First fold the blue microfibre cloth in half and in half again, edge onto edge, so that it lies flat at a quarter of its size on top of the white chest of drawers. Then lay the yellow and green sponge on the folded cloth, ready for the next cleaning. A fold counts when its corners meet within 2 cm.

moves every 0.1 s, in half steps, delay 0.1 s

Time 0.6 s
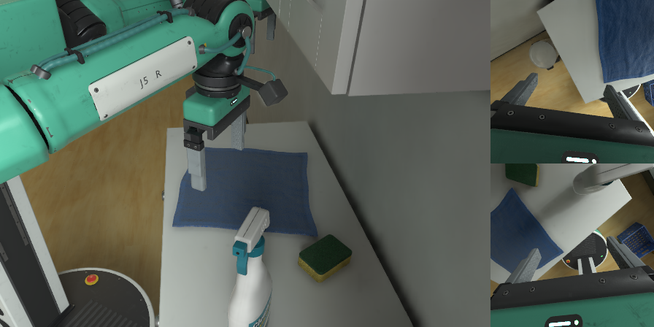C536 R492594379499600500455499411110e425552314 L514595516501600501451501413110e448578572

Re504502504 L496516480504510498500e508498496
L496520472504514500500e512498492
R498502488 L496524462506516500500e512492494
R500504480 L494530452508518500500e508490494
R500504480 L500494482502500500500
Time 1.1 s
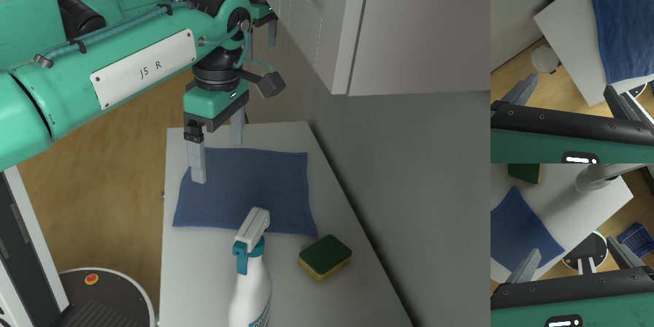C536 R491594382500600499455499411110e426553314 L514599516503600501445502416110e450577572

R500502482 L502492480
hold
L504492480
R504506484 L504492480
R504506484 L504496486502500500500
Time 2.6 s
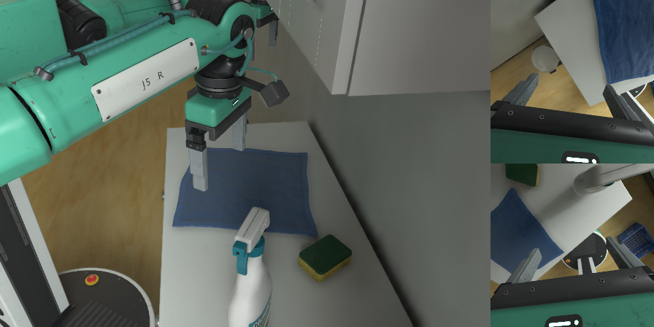C536 R492595379499600500456499410097e426553315 L515599516502600501446502416097e449582572

R478524526500464498460 L472512512500500498460e478526508
R472536536500450498466 L466520512500500498466e472522510
R468546542500440500500 L460526510e466522512
R466550542500434500500 L458528504500504500500e474534504
R468552544500432500500 L458530498500510502500e472532506
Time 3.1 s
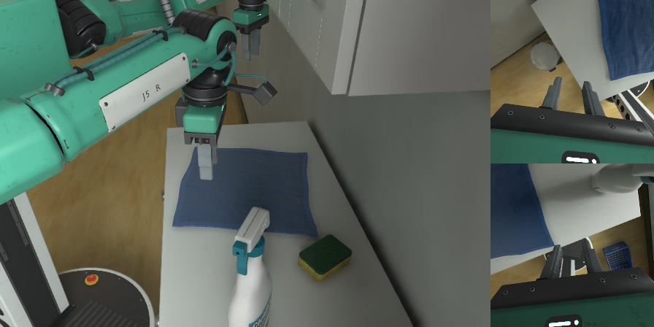C536 R486604389500600500496500400034e427557316 L507604519503600501446503416034e442588574

R468552544500432500500 L458532494500518502500e470520508
R468552544500434500500 L458534492500522502500e466508510
R468552544500434500500 L460534488500522500500e468504510
R468554542500434500500 L462534484500520500500e472506508
R468558540500432500500 L464536482500522502500
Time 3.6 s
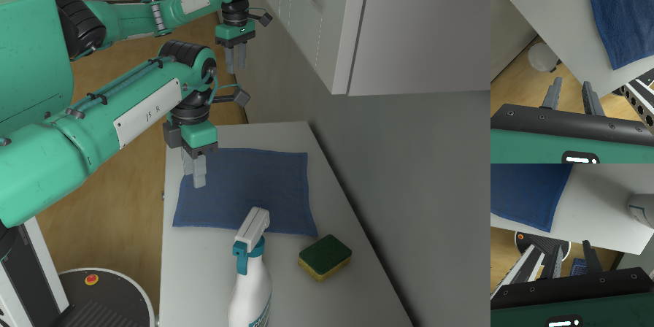C536 R478618401500600499556499417034e431566319 L496614517502600501432502427034e433594576

R472556540502432500500 L468536480500522502500
R472560540502432500500 L470538478500522502500
R474562536500434500500e512530522 L472540476500522502500
R474562534500434498500 L476540476498520500500
R478562528500442498500 L480538478498520500500
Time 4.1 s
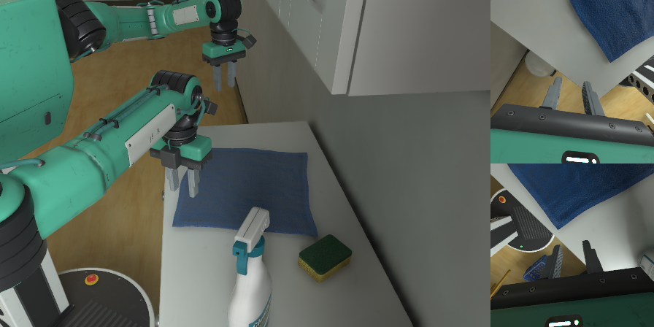C536 R471633410500600500592500460034e434575324 L489623512501600500420501441034e428597577

R482562522500452500500 L484536480500518502500
R490550512500472500500 L492528486500514502500
R494538504 L496518490500510500500
R496520502 L496508494
R496506500500500500500
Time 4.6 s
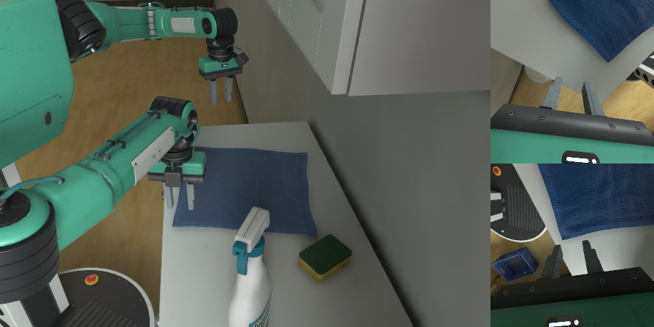C536 R468649415500600500600500494034e435583328 L487633508500600500412500453034e427598577

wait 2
R498498500
hold
R496498500
L496496500
R496496498
L496496498
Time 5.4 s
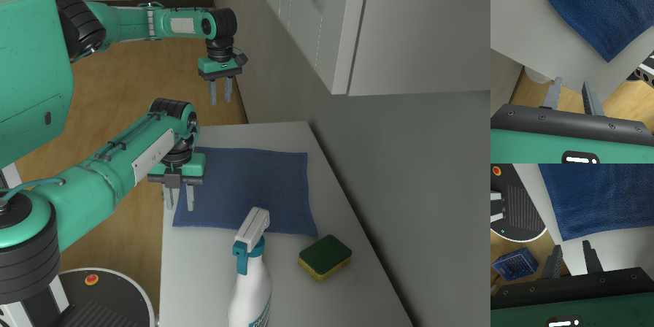C536 R468649415500600500600500494034e435584328 L486633508500600500412500453034e427598577

hold
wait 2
L498498498
L498500492498502500500
L498500486498506500500
L500502478498508500500
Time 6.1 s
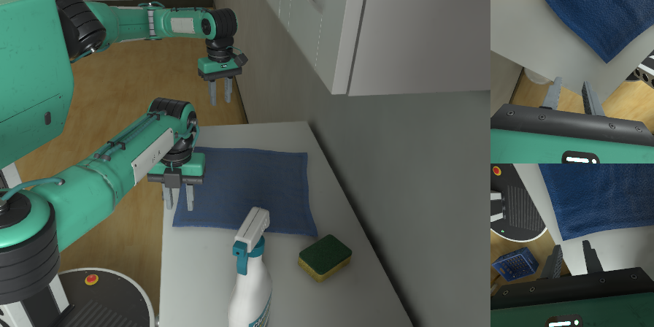C536 R468649415500600500600500494034e435583328 L486633507500600499411499454034e427598577

L500504472496510498500e520498494
L500504468496512498500e522504492
L498504464496512500500e526502492
L498504460496514500500e532496490
L498506456494516498500e532494490
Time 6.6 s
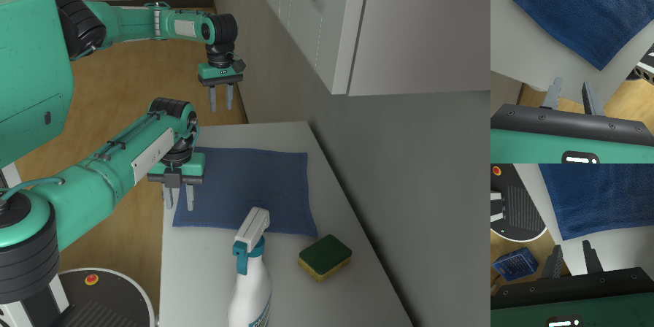C536 R468649415500600500600500494034e435583328 L487634499500600496407499463034e433597576

L498506454494518498500e534490490
L496504452494520498500e536488488
L494504452496520498500e538486488
L492504454496520498500e536482490
L492504458496522498500e534478490
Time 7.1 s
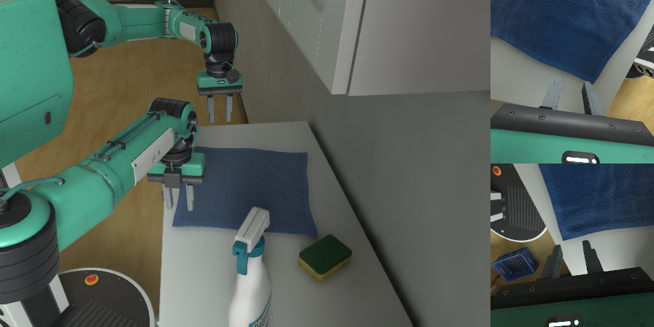C536 R468649415500600500600500494034e435583328 L487637487500600492402499480034e442594573

L490504462496522498500e532474490
L488504466498520498500e530472492
L486504472498518498500e524468494
L486506478498518498500e522460492
L486506484500516498500e520458494
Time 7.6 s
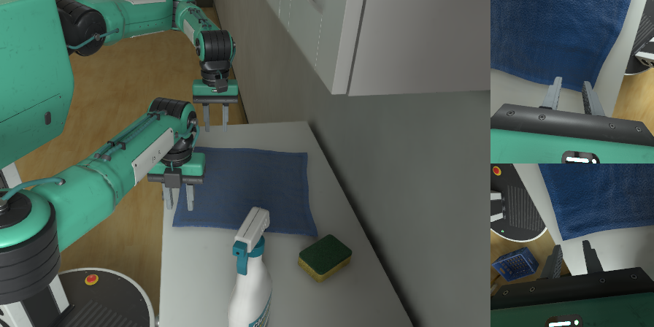C536 R468649415500600500600500494034e435583328 L484638478500600490400500498034e450587570

L486504490500514498500e514460496
L486506496500512500500e508460500
L484508502500512500500e504460504
L486506508500510498500
L484506512500506500500
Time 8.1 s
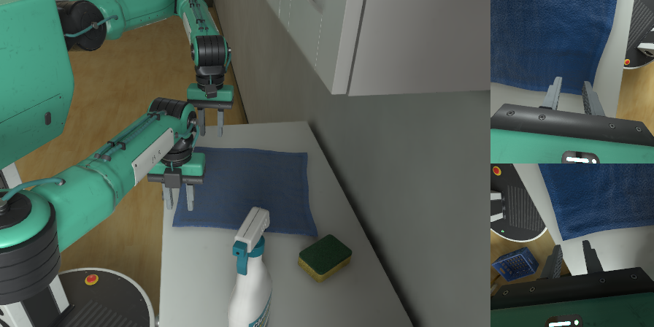C536 R468649415500600500600500494034e435583328 L481641477500600491401501510034e453575570

L484506516500504500500e488466506
L484506518e482472510
L486504520498502500500e476474512
L484506520498500502500e476478512
L484506520496500502500e472480512
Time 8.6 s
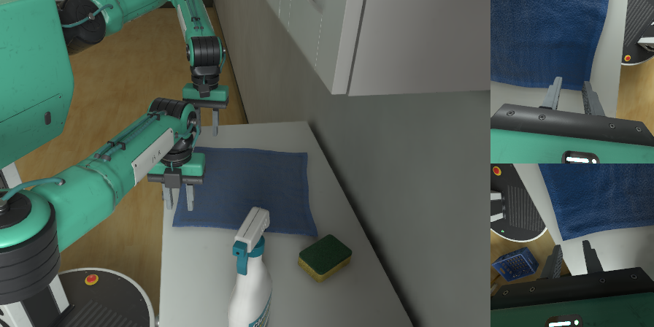C536 R467649415500600500600500494034e435583328 L478643482500599490401501513034e449565572

L482506520496498502500e472484510
L482506518496496500500e472486510
L484504516496496500500e472488512
L484504514496496502500e476492508
L484504512494496502500e474496508
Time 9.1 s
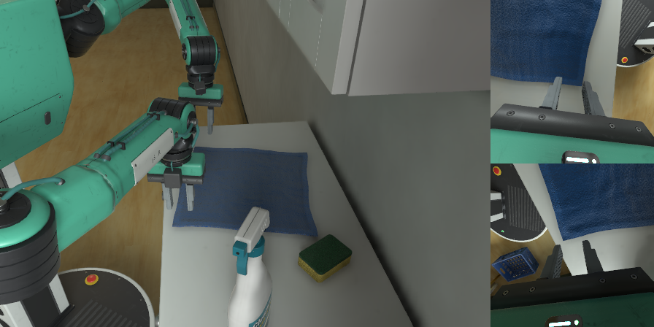C536 R467649415500600500600500494034e435583328 L474645487499599486401501510034e441560575

L486504510494496500500e474498508
L488504508494496500500e478502506
L488504506e484500508
L488502504496498500500e484502506
L490500502e488500506
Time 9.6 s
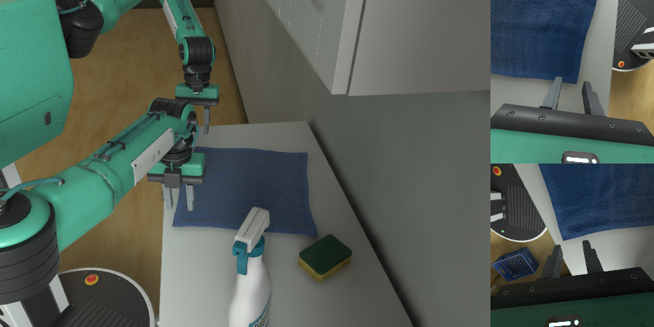C536 R468649415500600500600500494034e435583328 L471646490499598481400500507034e434559578

L492500502498498500500e494504500
L494500500
hold
hold
R490516504 L500518502
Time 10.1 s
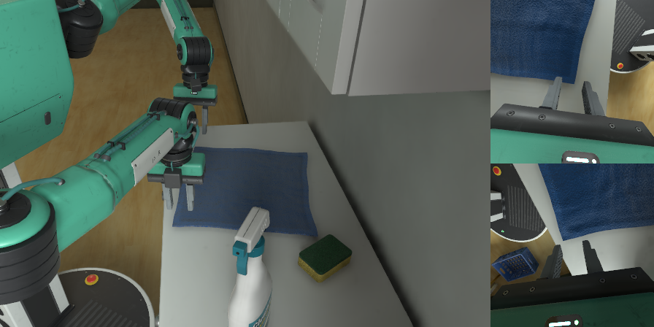C536 R468649415500600500600500494034e435583328 L470647490499598479400500506034e432559578

R486536508 L500540504
R486556508 L500560504
R490564506502500500500e498534508 L500568502
R494554502 L500556500498500502500
R496536500 L498536500
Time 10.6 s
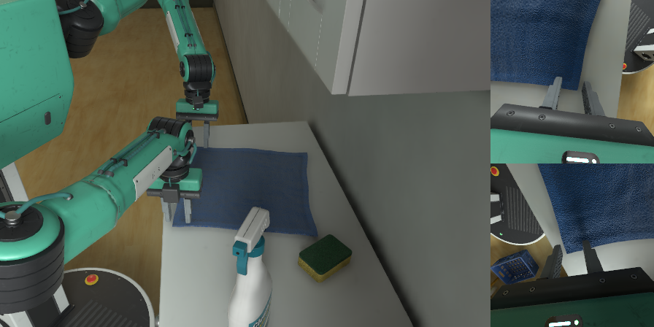C536 R465659417500600500600500494034e435589329 L471659491499598480400500506034e437562577

R496516500 L496516500
hold
L498514500
hold
R498514498500500504488 L498514500502498504489
R502514498 L502514500
